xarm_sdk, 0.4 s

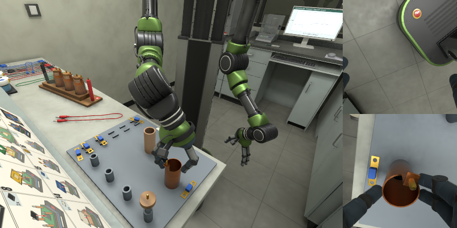R 595 106 944, 0 0 -100, 0 -100 0, 43, tips 0 -30 146, 12 30 147, -12 30 147. L 166 316 673, -11 -10 -99, -69 -71 15, 126, tips 0 75 145, 12 -74 147, -12 -74 147. Base. Camera 912 194 1337, -79 -26 -56, -35 93 6
right.set_servo_cartesian([594.6, 106.0, 943.7, 179.8, 0.1, -0.1])
right.set_gripper_position(290)
right.move_thumb(0.0, -30.4, 145.5)
right.move_index(11.5, 29.6, 146.8)
right.move_middle(-11.5, 29.9, 146.8)
left.set_servo_cartesian([166.4, 316.1, 673.5, 171.5, 0.6, -44.6])
left.set_gripper_position(850)
left.move_thumb(0.0, 75.2, 145.4)
left.move_index(11.5, -74.1, 146.5)
left.move_middle(-11.5, -74.1, 146.5)
base.move(0.0, 0.0, 0.0)

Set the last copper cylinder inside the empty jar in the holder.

right.set_servo_cartesian([595.0, 106.3, 953.3, 179.8, 0.0, -0.1])
right.set_gripper_position(173)
right.move_thumb(0.0, -16.7, 142.4)
right.move_index(11.5, 20.0, 144.7)
right.move_middle(-11.5, 20.3, 144.8)
left.set_servo_cartesian([166.6, 316.1, 673.4, 171.5, 0.6, -44.6])
base.move(0.0, 0.1, 0.0)
